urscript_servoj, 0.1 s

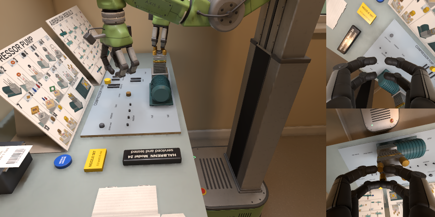R joints -29 -24 38 106 110 154 61, 363 -59 998, 11 -2 -99, 16 99 0, 10, tips 19 -13 131, 18 13 131, -18 5 130, -18 -7 130. L joints 6 -11 57 66 121 147 -114, 490 238 1008, 0 0 -100, 65 -76 0, 15, tips 19 15 131, 18 -16 131, -18 -15 130, -18 15 130. Torso joints 846. Base. Camera 390 846 1278, -4 -83 -55, -100 5 0
servoj([-0.5126, -0.4117, 0.6648, 1.8468, 1.9244, 2.6871, 1.0703]) # right
rq_move(235) # right
set_thumb([0.019, -0.013, 0.131]) # right
set_index([0.018, 0.013, 0.131]) # right
set_middle([-0.018, 0.005, 0.130]) # right
set_ring([-0.018, -0.007, 0.130]) # right
servoj([0.0984, -0.1895, 1.0009, 1.1458, 2.1106, 2.5579, -1.9942]) # left
rq_move(225) # left
set_thumb([0.019, 0.015, 0.131]) # left
set_index([0.018, -0.016, 0.131]) # left
set_middle([-0.018, -0.015, 0.130]) # left
set_ring([-0.018, 0.015, 0.130]) # left
set_torso([0.846])
set_base([0.000, 0.000, 0.0000])

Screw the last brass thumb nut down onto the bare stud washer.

servoj([-0.5276, -0.4805, 0.8008, 1.7332, 1.8800, 2.6791, 1.5858]) # right
rq_move(255) # right
set_thumb([0.019, -0.007, 0.128]) # right
set_index([0.018, 0.003, 0.126]) # right
set_middle([-0.018, -0.002, 0.126]) # right
set_ring([-0.018, 0.000, 0.126]) # right
servoj([0.0981, -0.1855, 0.9926, 1.1464, 2.1155, 2.5516, -1.9892]) # left
set_torso([0.847])
set_base([0.000, 0.000, -0.0001])
